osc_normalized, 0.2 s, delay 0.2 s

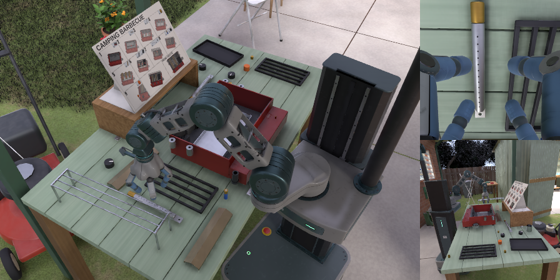R 369 -426 96, 0 0 -100, -83 56 0, 67, tips 0 -43 157, 43 0 158, 0 43 158, -43 0 158. Base. Camera 844 264 1167, -53 -45 -72, -65 76 -1

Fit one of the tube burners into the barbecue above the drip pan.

[0.042, 0.014, -0.150, 0.000, 0.000, 0.000, 0.17, 0.000, 0.000, 0.000, 0.000, 0.000, 0.000, 0.000, 0.000, 0.000, 0.000, 0.000, 0.000, 0.000, 0.000, 0.000]
